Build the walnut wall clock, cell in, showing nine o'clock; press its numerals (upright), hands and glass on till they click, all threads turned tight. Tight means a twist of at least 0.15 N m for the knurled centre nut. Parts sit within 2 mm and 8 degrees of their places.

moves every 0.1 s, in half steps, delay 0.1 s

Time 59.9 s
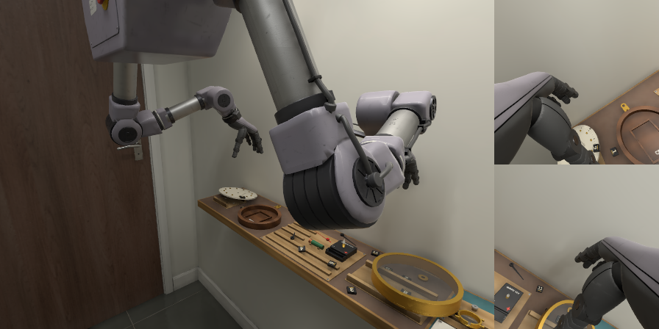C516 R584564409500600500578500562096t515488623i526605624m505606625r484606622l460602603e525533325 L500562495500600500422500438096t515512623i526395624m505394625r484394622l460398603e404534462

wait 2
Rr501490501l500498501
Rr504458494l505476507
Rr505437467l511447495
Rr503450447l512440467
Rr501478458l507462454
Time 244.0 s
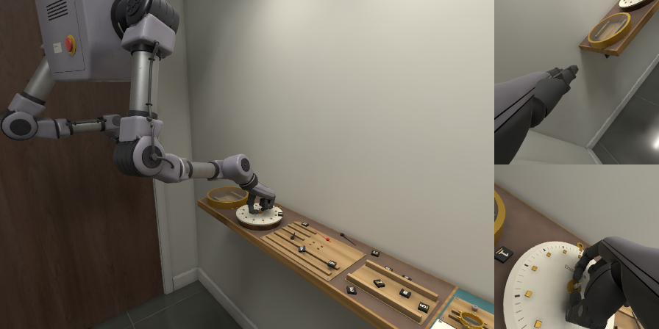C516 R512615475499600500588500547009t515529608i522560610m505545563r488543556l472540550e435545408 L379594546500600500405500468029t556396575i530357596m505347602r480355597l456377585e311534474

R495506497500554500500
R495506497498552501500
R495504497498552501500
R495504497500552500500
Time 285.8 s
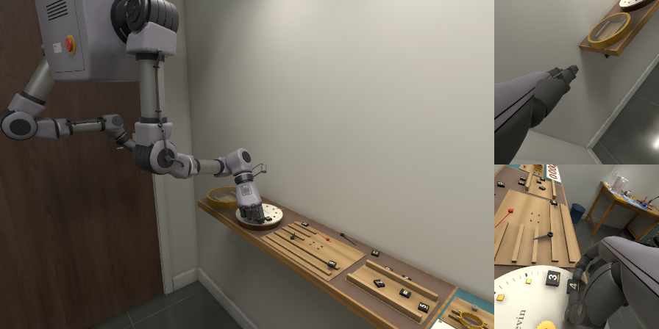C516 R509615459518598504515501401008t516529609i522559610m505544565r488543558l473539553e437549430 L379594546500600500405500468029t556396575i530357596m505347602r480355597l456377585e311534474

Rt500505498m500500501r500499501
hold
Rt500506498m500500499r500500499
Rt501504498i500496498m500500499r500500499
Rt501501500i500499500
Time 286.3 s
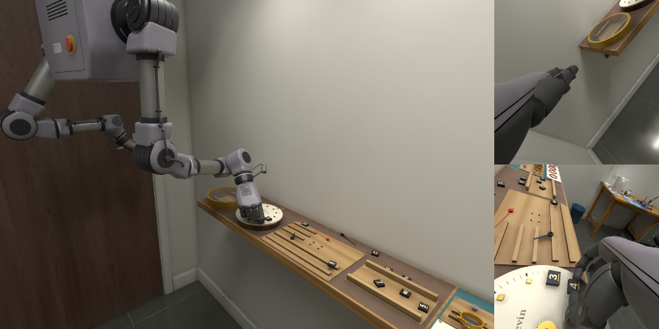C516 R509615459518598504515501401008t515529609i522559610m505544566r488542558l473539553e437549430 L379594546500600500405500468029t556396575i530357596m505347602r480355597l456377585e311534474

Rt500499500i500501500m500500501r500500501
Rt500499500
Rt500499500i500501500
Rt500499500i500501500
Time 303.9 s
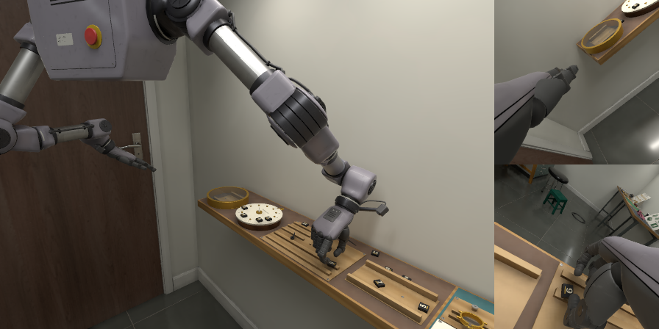C516 R555615407497600498415497447016t515525609i523567610m505544574r489540566l473538559e524520385 L380594510500600500417500444029t556396575i530357596m505347602r480355597l456377585e334534423

hold
hold
R502502499
R501506497
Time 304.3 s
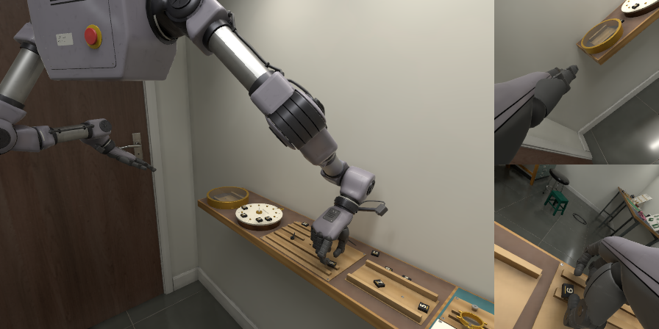C516 R555615406498600497416497446016t515525609i523567610m505544574r489540566l473538559e524520385 L380594510500600500417500444029t556396575i530357596m505347602r480355597l456377585e334534423

R500510500
R500512500
R498512501
R500512500
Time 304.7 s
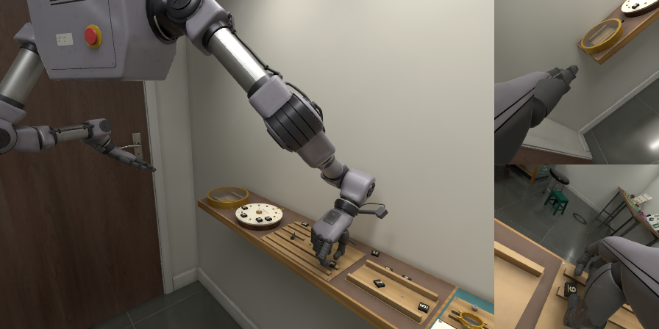C516 R555617406498600498416497446016t515525609i523567610m505544574r489540566l473538559e523522386 L380594510500600500417500444029t556396575i530357596m505347602r480355597l456377585e334534423

R500510500
R500510500
R500508500
hold
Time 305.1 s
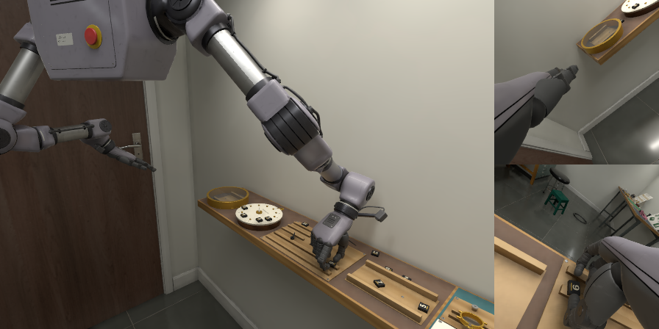C516 R555619406498600497416497446016t515525609i523567610m505544574r489540566l473538559e522524388 L380594510500600500417500444029t556396575i530357596m505347602r480355597l456377585e334534423

hold
hold
Rt501503500i500497500
Rt500505500i499495500
Rt500502500
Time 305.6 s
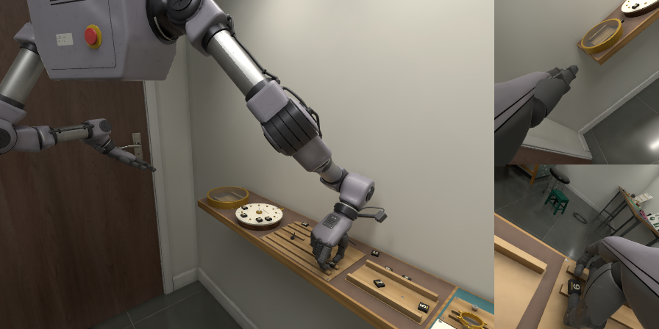C516 R555619406498600498416497446014t515526609i523566610m505544574r489540566l473538559e521524389 L380594510500600500417500444029t556396575i530357596m505347602r480355597l456377585e334534423

Rt500499500i499495500
Ri499495500
Ri499495500
Ri499495500
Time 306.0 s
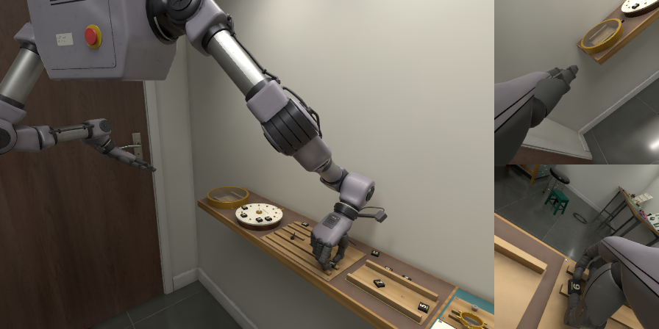C516 R555619406498600497416497446011t515525609i522559610m505544574r489540566l473538559e521524389 L380594510500600500417500444029t556396575i530357596m505347602r480355597l456377585e334534423

Ri499495500
Rt501504499i500498499
Rt501507498i500497497m500500498r500500498l500500498
Rt501510496i500495495m500500497r500500497
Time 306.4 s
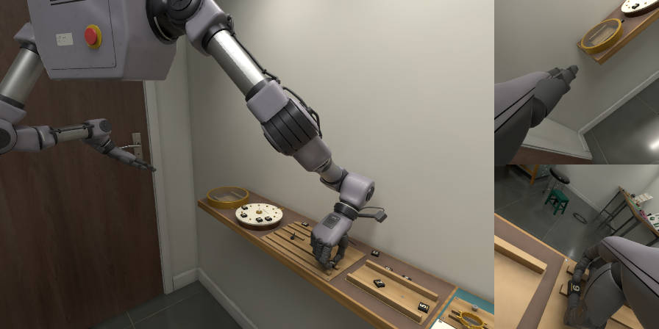C516 R555619406498600498416497446009t515526609i522557610m505544573r489540566l473538559e521524389 L380594510500600500417500444029t556396575i530357596m505347602r480355597l456377585e334534423

Rt501508497m500500497l500500497
Rt501508497i500491496m500500497r500500497
Rt501507498m500500497r500500497l500500498
Rm500500497l500500498
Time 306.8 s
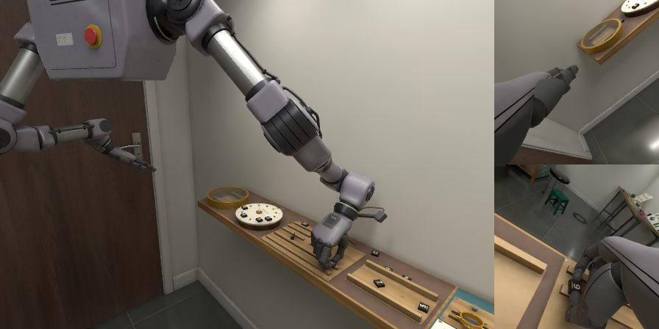C516 R555619406498600497416497446007t515529608i522558610m505544570r489540562l473538556e521524389 L380594510500600500417500444029t556396575i530357596m505347602r480355597l456377585e334534423

Rm500500497r500500497l500500498
hold
R500498500m500500497r500501497l500501498
R500488500
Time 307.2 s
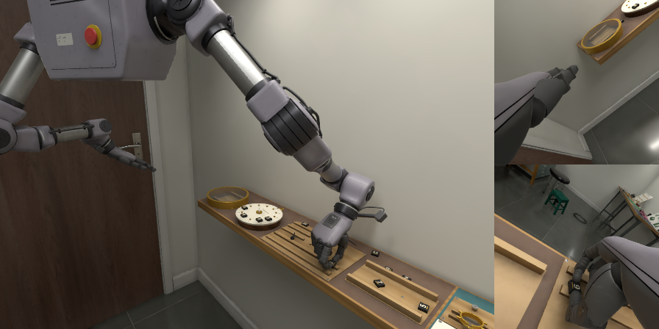C516 R555619406498600497416497446006t515529608i522557610m505544566r489540558l473538554e522524388 L380594510500600500417500444029t556396575i530357596m505347602r480355597l456377585e334534423

R496472499
R485454494499502498500t501506499m500501498r500501499l500501498
R466446507500514500500
R446450541501530502500
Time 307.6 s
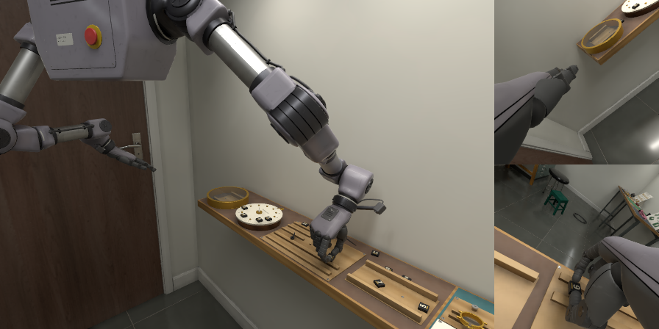C516 R552611406499600497414498449007t515529608i522557611m505545563r488542557l472540551e526514380 L380594510500600500417500444029t556396575i530357596m505347602r480355597l456377585e334534423

R435462578501546502500i499491494r500501499l500501499
R434480602501558502500
R437494609501568502500
R440500612503576501500
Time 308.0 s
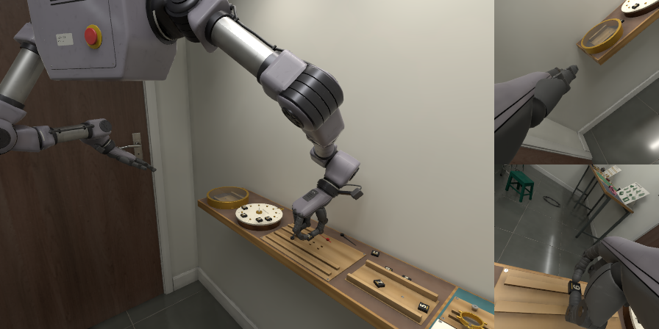C516 R538606425498600498401498485007t515529608i522557610m505545563r488543556l472540550e528511379 L380594510500600500417500444029t556396575i530357596m505347602r480355597l456377585e334534423

R443502609502578499500
R446500606502578499500
R444500607503580501500
R446500604503580501500
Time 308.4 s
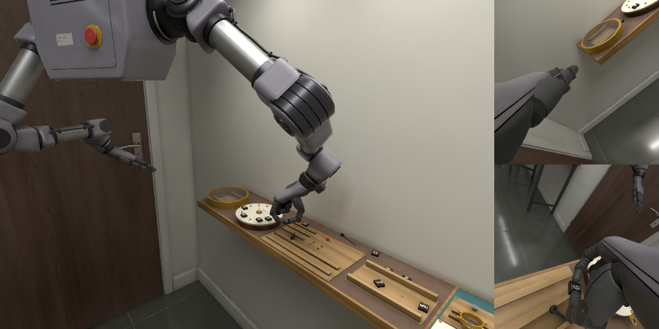C516 R527606446498600499408498539007t515529608i522557610m505545563r488543556l472540550e524515378 L380594510500600500417500444029t556396575i530357596m505347602r480355597l456377585e334534423

R443502607503580501500
R443502609504576499500
R443500614504574499500
R441500616504572499500
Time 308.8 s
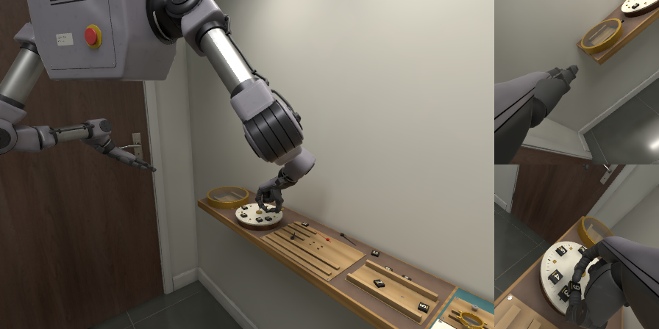C516 R516606465498600501437498577007t515529608i522557610m505545563r488543556l472540550e512525378 L380594510500600500417500444029t556396575i530357596m505347602r480355597l456377585e334534423

R445506609502562499500
R451514596501548497500
R463520573501532497500
R478528543499516498500
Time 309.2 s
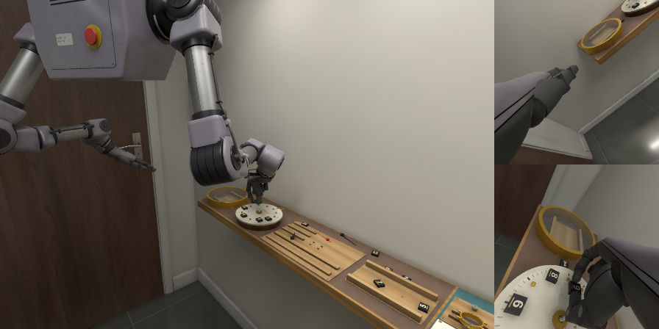C516 R505608486498600503471497596007t515529608i522557610m505545563r488543556l472540550e483543390 L380593510500600500417500444029t556396575i530357596m505347602r480355597l456377585e334534423

R489528518500508500500
R496516508
hold
R500500500
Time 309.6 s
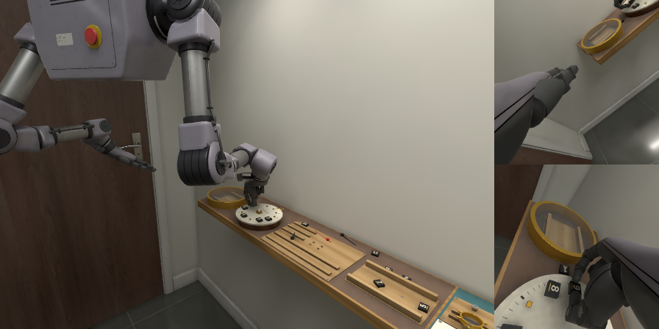C516 R503612490499600503477497597007t515529608i522557610m505545563r488543556l472540550e475546397 L380594510500600500417500444029t556396575i530357596m505347602r480355597l456377585e334534423

hold
R500500500505498503500t501506499i499490493
R500498500512496511500
R503498497521494518500
R505498496529492524500
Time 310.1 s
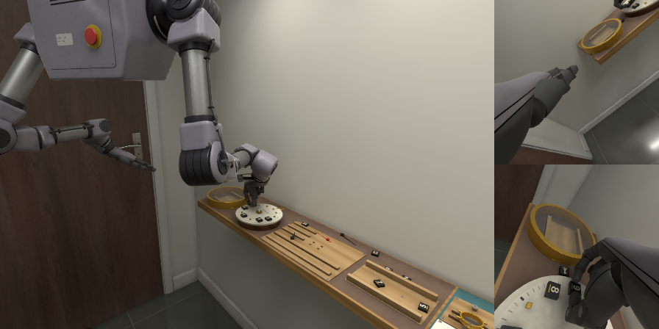C516 R503612490495600507476493597007t515528609i522556610m505545563r488543556l472540550e477545396 L380594510500600500417500444029t556396575i530357596m505347602r480355597l456377585e334534423

R503498497531492525500
R504498499526494523500
R502498499518496515500
R503498501509498508500
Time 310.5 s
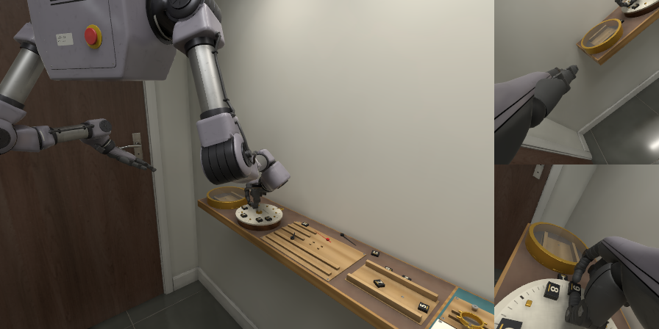C516 R503612491477594526474468591008t515528609i522556610m505545563r488543556l472540550e492541390 L380594510500600500417500444029t556396575i530357596m505347602r480355597l456377585e334533423

hold
hold
hold
R500500500497498499500
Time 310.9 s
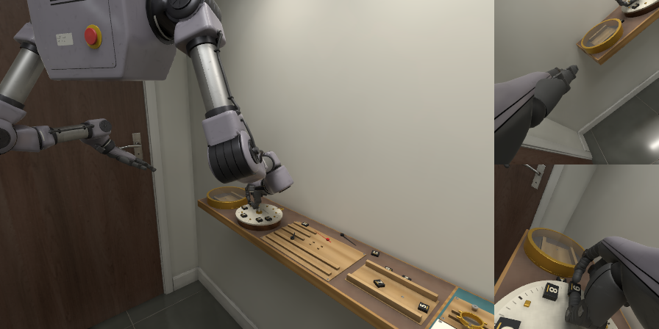C516 R503611491475593528474466590008t515528609i522556610m505545563r488543556l472540550e493541390 L380594510500600500417500444029t556396575i530357596m505347602r480355597l456377585e334534423

R498502501495496497500
R499502503492494496500
R499504503491494497500
R499504503492496496500
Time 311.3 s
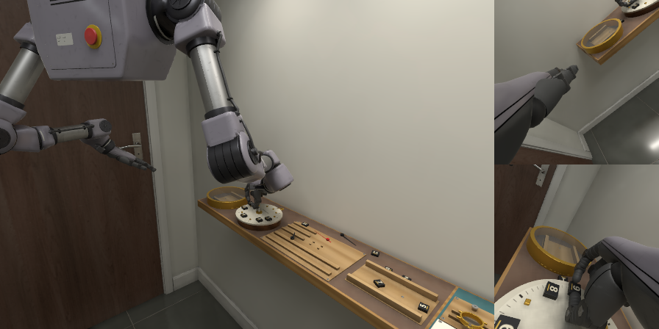C516 R503612491476594523470471591008t515528609i522556610m505545563r488543556l472540550e492542392 L380594510500600500417500444029t556396575i530357596m505347602r480355597l456377585e334534423

R498506501
R500506500498498501500
R502506499
R503506501500500500500
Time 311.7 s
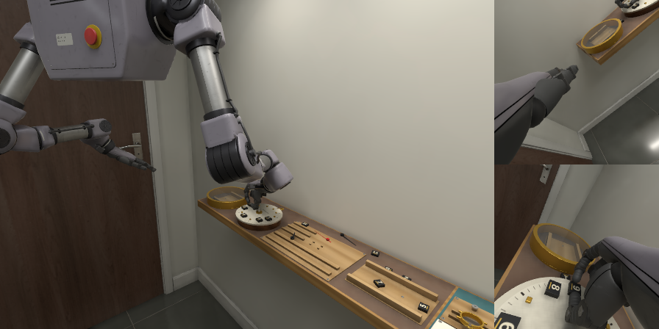C516 R503613491476595520469473591008t515528609i522556610m505545563r488543556l472540550e491542393 L380594510500600500417500444029t556396575i530357596m505347602r480355597l456377585e334534423

R500508500
hold
R500500500
hold
